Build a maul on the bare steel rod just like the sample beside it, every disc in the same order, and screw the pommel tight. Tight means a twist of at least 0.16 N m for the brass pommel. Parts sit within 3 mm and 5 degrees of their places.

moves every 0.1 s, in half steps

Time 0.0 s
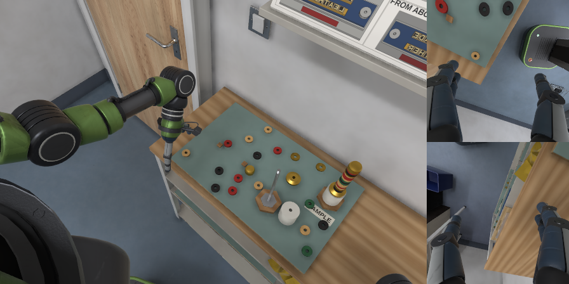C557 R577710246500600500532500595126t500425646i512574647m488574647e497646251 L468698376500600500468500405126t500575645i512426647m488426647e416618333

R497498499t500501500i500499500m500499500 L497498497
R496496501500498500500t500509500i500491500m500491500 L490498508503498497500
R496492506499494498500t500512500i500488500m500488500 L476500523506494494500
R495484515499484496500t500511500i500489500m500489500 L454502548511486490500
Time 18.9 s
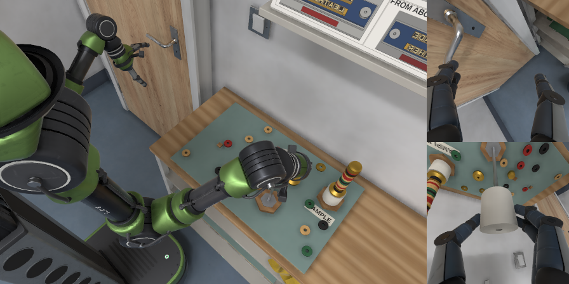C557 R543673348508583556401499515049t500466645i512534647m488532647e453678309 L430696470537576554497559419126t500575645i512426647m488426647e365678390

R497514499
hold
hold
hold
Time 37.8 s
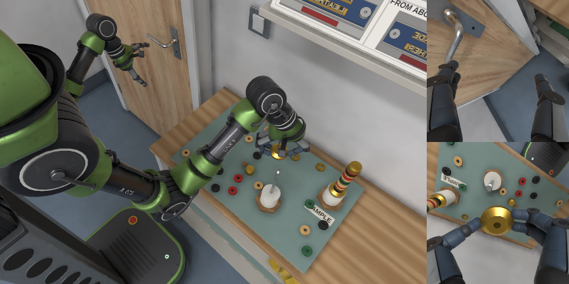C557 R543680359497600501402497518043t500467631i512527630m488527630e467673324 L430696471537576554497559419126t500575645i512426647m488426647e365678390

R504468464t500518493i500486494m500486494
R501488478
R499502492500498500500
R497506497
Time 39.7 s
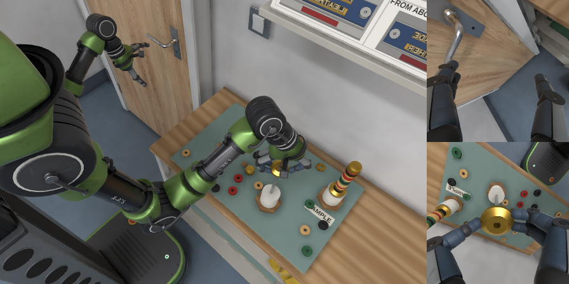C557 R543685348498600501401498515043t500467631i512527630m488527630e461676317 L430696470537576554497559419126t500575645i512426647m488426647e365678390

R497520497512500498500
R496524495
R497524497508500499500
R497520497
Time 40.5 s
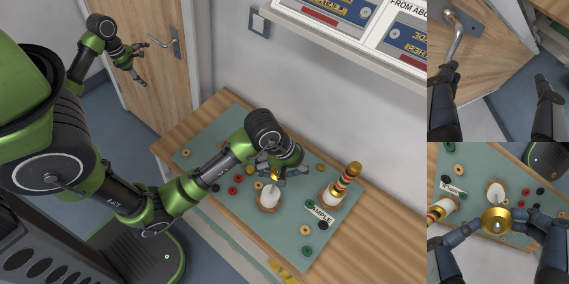C557 R542691348499600507401498515043t500467631i512527630m488527630e457677315 L430696471537576554497559419126t500575645i512426647m488426647e365678390

hold
R500510500515500501500
R500524500529500503500
R499534498537502502500
R497534499534502501500
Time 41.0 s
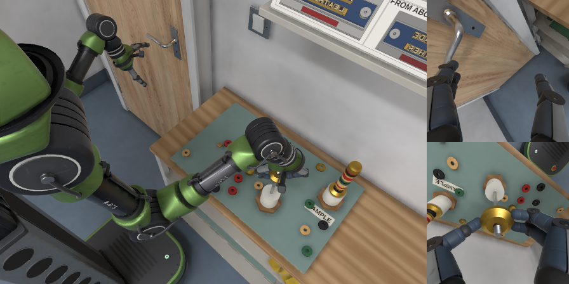C557 R543693348498599516401495514043t500467631i512527629m488527630e455677312 L430696471537576554497559419126t500575645i512426647m488426647e365678390

R497534499532502499500
R499538498530500500500
R499550498534500501500
R499568498539500501500
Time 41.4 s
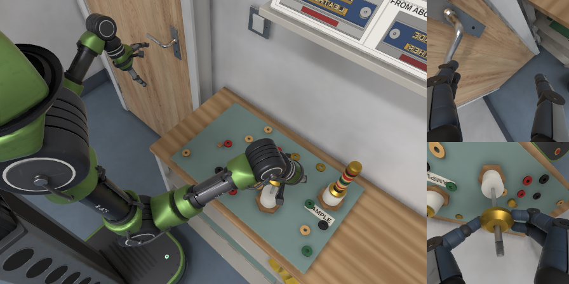C557 R543699349497594533401492514042t500467631i512526628m488527630e450678309 L430696471537576554497559419126t500575645i512426647m488426647e365678390

R499580498532502501500t500517494i500487497m500485493
R497586497
R497574497
R497556499
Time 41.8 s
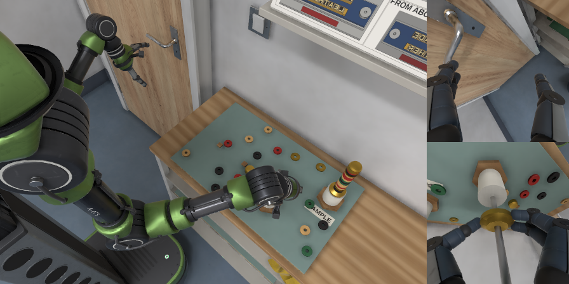C557 R543711349497588547401489513043t500467631i512527628m488527630e444678308 L430696470537576554497559419126t500575645i512426647m488426647e365678390

R499546498502500499500
R499544498
R499540498
R499530498t500513495i500490497m500489495
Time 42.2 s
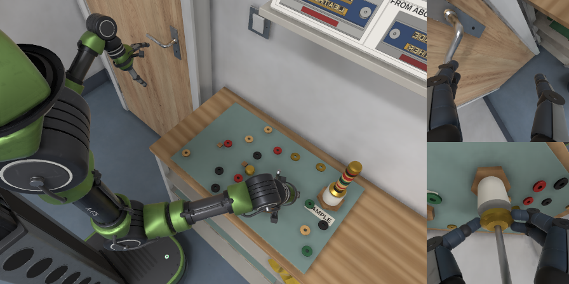C557 R542721349496588548401489513043t500467632i512526629m488527630e443679307 L430696471537576554497559419126t500575645i512426647m488426647e365678390

R499516498t500505499i500496500m500496499
Rt500499501i500501500m500501500
R497506499t500498504i500502500m500502500
Rt500497506i500503500m500504500
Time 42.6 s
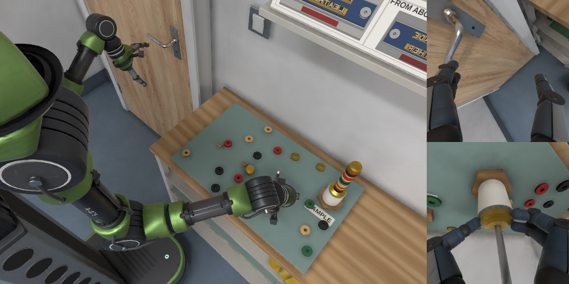C557 R543722349497588548401490513045t500466632i512528629m488527630e443679307 L430696471537576554497559419126t500575645i512426647m488426647e365678390

Rt500497505i500502500
Rt500497504
Rt500499502
hold
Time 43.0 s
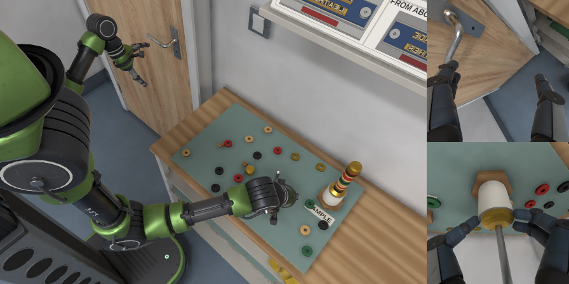C557 R543723349497588548401489513052t500461638i512531629m488531630e443679307 L430696471537576554497559419126t500575645i512426647m488426647e365678390

hold
R498488494t500499500i500497501m500496500
R496474489i500496501m500495500
R497444484499502498500i500496501
R495416487t500506498i500498500m500498500
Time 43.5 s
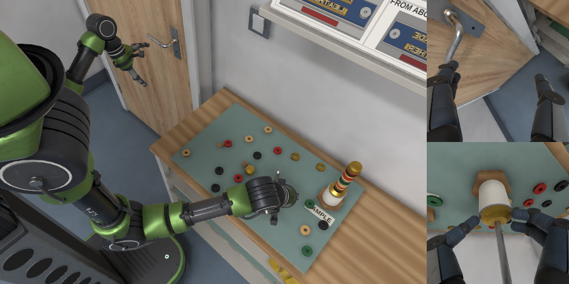C557 R542720347497588548401489513050t500460638i512527630m488527630e442679307 L430696471537576554497559419126t500575645i512426647m488426647e365678390

R499394498498504494500t500515494i500494498m500494498
R502386516494504496500t500502495i500499500m500500501
R505394543488504496500t500506493
R507410568480504498500t500500499i500498500m500498500
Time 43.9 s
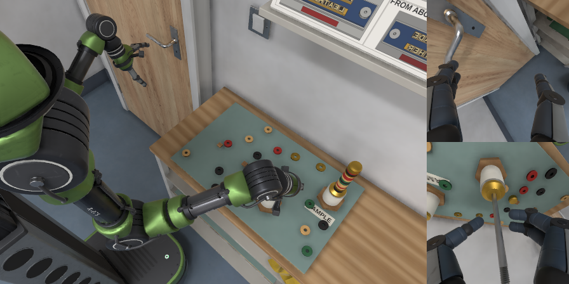C557 R543702349500589545402492516040t500468633i512525630m488525630e445678308 L430696470537576554497559419126t500575645i512426647m488426647e365678390

R506436589474506499500t500510497i500492498m500492497
R501462604470508500500t500502498i500501500m500501500
R490494616468512499500t500501498i500503501
R484522622466514499500
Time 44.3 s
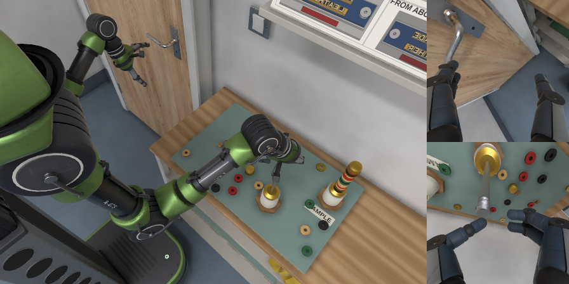C557 R543695365503595531402496521033t500474630i512523630m488523630e455677315 L430696471537576554497559419126t500575645i512426647m488426647e365678390

R479552620464514500500
R478574612466512499500
R479596597470510500500
R481608583474508499500
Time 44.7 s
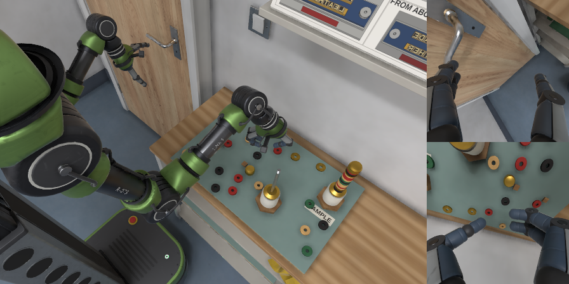C557 R540706383504599511404501529036t500473630i512525630m488526631e460674325 L430696471537576554497559419126t500575645i512426647m488426647e365678390

R484614567478508499500
R486612556483506500500
R490596538489504500500
R493576522
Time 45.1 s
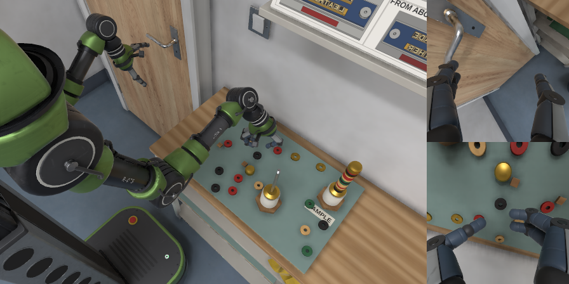C557 R538724393505600499405505532036t500473630i512525630m488526631e462672333 L430696471537576554497559419126t500575645i512426647m488426647e365678390

R496550508
R496530501
R497516499
hold
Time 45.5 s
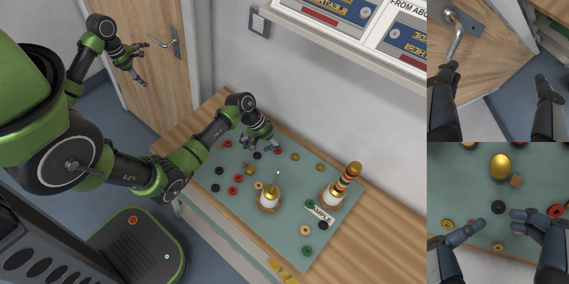C557 R537731395505600499405505532036t500473630i512525630m488526631e463671334 L430696471537576554497559419126t500575645i512426647m488426647e365678390

R499504498
hold
hold
hold
hold
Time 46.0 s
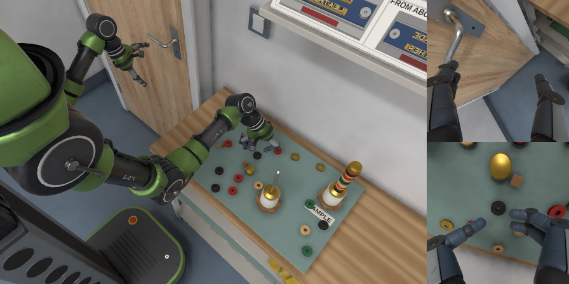C557 R537732395505600499405505532036t500473630i512525630m488526631e463671334 L430696471537576554497559419126t500575645i512426647m488426647e365678390

R499514498
R499532496
R499544496
R499544498t500505500i500496500m500496500
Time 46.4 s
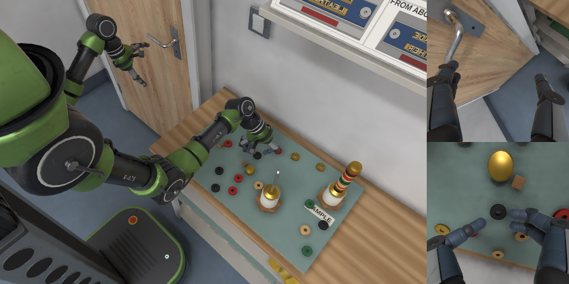C557 R537737394505600499405505532036t500473630i512525630m488526631e463671334 L430696471537576554497559419126t500575645i512426647m488426647e365678390

R499536498i500495500m500495500
R499528498t500505500m500495500
R497516499t500505500i500495500m500495500
Rt500505500i500495500m500495500
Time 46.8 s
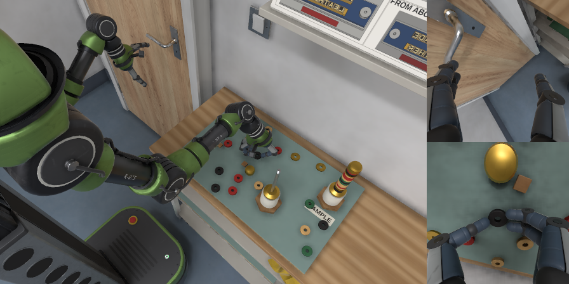C557 R538741394505600499405505532025t500479630i512520630m488521631e464671335 L430696471537576554497559419126t500575645i512426647m488426647e365678390

Rt500503500i500495500m500495500
Rt500499500i500501500m500495500
R499502498t500504497i500497498m500498498
Rt500505497m500498498
hold
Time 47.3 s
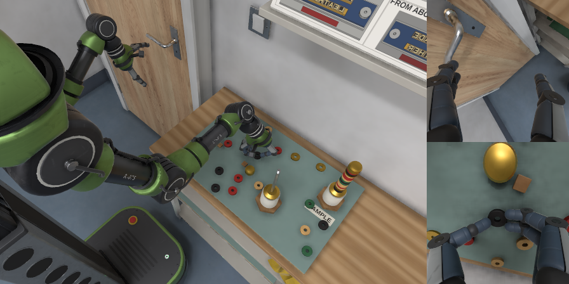C557 R537741394505600499405505532020t500481628i512519630m488518630e463671335 L430696471537576554497559419126t500575645i512426647m488426647e365678390

Rt500504499i500497499m500497499
R499498498t500504499i500496499
R499490498
R499478498t500505498i500495498m500496498
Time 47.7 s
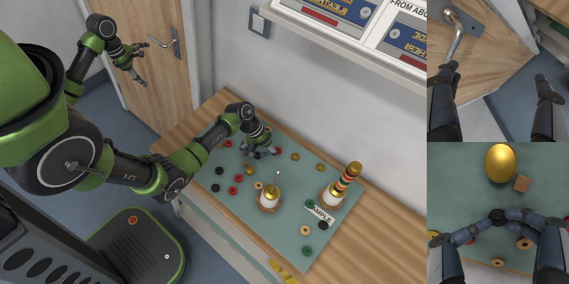C557 R537741394505600499405505532020t500482628i512519631m488518631e463671335 L430696471537576554497559419126t500575645i512426647m488426647e365678390

R499462498
R499444496t500506497i500494498m500495498
R499424492
R502406480t500508496i500494497m500494497
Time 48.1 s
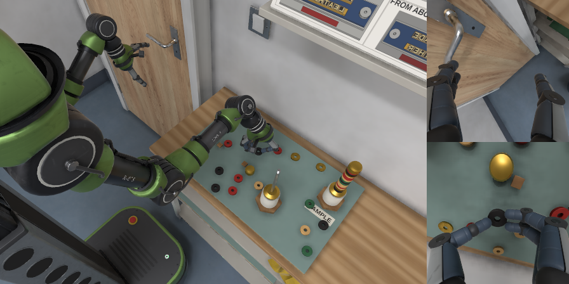C557 R538732394505600499405505532020t500482629i512519631m488518631e463672334 L430696471537576554497559419126t500575645i512426647m488426647e365678390

R503392461497500499500
R505384443t500509496i500493497
R507382430
R508384421t500510495i500492496m500493497
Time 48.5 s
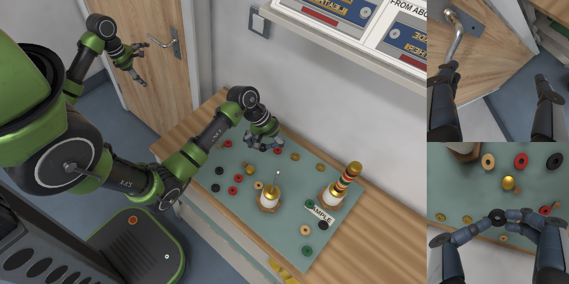C557 R539713385506600498405506532020t500482629i512519631m488518631e461673330 L430696471537576554497559419126t500575645i512426647m488426647e365678390

R510386416499500498500
R509388412
R510390409
R510392409497500499500
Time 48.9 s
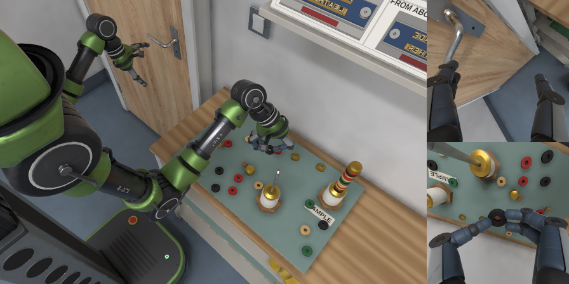C557 R541694371507600499405507532020t500482629i512519631m488518631e460674325 L430696471537576554497559419126t500575645i512426647m488426647e365678390

R510394407
R509400412497500497500
R508410416
R507430430
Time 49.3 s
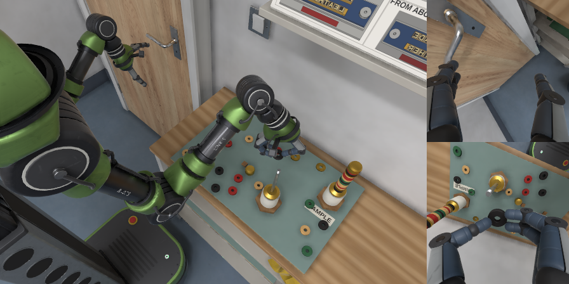C557 R543679356508600498406509532020t500482629i512519631m488518631e463674323 L430696471537576554497559419126t500575645i512426647m488426647e365678390

R505456447
R503480467
R500498483
R499506492
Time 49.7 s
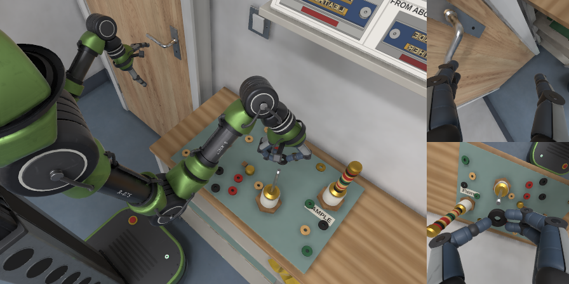C557 R544675351508600497406509532020t500482629i512519631m488518631e465674322 L430696471537576554497559419126t500575645i512426647m488426647e365678390

R497510499
hold
R497504499
hold
